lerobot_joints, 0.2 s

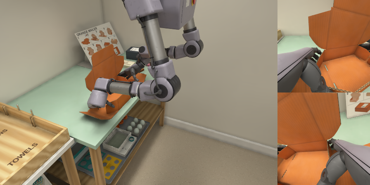R joints -27 -3 109 43 -56 10, 286 -98 791, -12 79 -61, 96 -7 -28, 96, tips 15 -38 106, 29 132 104, 5 133 106, -19 133 102, -45 126 80. L joints -28 7 110 53 -49 -11, 291 151 790, -7 -64 -76, -99 11 0, 96, tips 15 18 121, 28 -121 113, 5 -106 125, -16 -110 120, -40 -103 103. Torso joints 624. Base. Camera -287 881 1430, 37 -76 -53, -90 -44 -1
{"right_j1.pos": -27.0, "right_j2.pos": -2.8, "right_j3.pos": 108.8, "right_j4.pos": 43.1, "right_j5.pos": -56.2, "right_j6.pos": 10.2, "right_grip.pos": 100, "right_thumb_x.pos": 15.5, "right_thumb_y.pos": -38.1, "right_thumb_z.pos": 106.3, "right_index_x.pos": 29.0, "right_index_y.pos": 132.4, "right_index_z.pos": 104.5, "right_middle_x.pos": 5.0, "right_middle_y.pos": 133.0, "right_middle_z.pos": 105.6, "right_ring_x.pos": -19.0, "right_ring_y.pos": 133.1, "right_ring_z.pos": 101.8, "right_little_x.pos": -45.2, "right_little_y.pos": 125.9, "right_little_z.pos": 80.3, "left_j1.pos": -28.1, "left_j2.pos": 7.1, "left_j3.pos": 109.6, "left_j4.pos": 53.4, "left_j5.pos": -49.1, "left_j6.pos": -11.3, "left_grip.pos": 100, "left_thumb_x.pos": 14.5, "left_thumb_y.pos": 18.2, "left_thumb_z.pos": 120.5, "left_index_x.pos": 27.7, "left_index_y.pos": -120.9, "left_index_z.pos": 113.3, "left_middle_x.pos": 5.0, "left_middle_y.pos": -106.2, "left_middle_z.pos": 124.6, "left_ring_x.pos": -16.5, "left_ring_y.pos": -109.6, "left_ring_z.pos": 120.0, "left_little_x.pos": -39.9, "left_little_y.pos": -102.6, "left_little_z.pos": 102.8, "t1.pos": 623.9, "forward.pos": 0.0, "left.pos": 0.0, "turn_left.pos": 0.0}

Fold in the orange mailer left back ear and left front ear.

{"right_j1.pos": -27.4, "right_j2.pos": -2.1, "right_j3.pos": 107.8, "right_j4.pos": 45.7, "right_j5.pos": -54.0, "right_j6.pos": 7.2, "right_grip.pos": 100, "right_thumb_x.pos": 4.0, "right_thumb_y.pos": -31.1, "right_thumb_z.pos": 110.3, "right_index_x.pos": 29.0, "right_index_y.pos": 131.9, "right_index_z.pos": 105.4, "right_middle_x.pos": 5.0, "right_middle_y.pos": 133.1, "right_middle_z.pos": 105.5, "right_ring_x.pos": -18.9, "right_ring_y.pos": 133.2, "right_ring_z.pos": 101.7, "right_little_x.pos": -45.4, "right_little_y.pos": 125.8, "right_little_z.pos": 80.9, "left_j1.pos": -27.2, "left_j2.pos": 5.0, "left_j3.pos": 108.1, "left_j4.pos": 56.8, "left_j5.pos": -50.7, "left_j6.pos": -13.2, "left_grip.pos": 89, "left_thumb_x.pos": 15.8, "left_thumb_y.pos": -4.2, "left_thumb_z.pos": 126.5, "left_index_x.pos": 28.0, "left_index_y.pos": -112.1, "left_index_z.pos": 117.8, "left_middle_x.pos": 5.0, "left_middle_y.pos": -101.3, "left_middle_z.pos": 125.4, "left_ring_x.pos": -17.0, "left_ring_y.pos": -110.6, "left_ring_z.pos": 119.7, "left_little_x.pos": -40.3, "left_little_y.pos": -106.3, "left_little_z.pos": 100.1, "t1.pos": 623.2, "forward.pos": -0.1, "left.pos": -0.1, "turn_left.pos": 0.0}
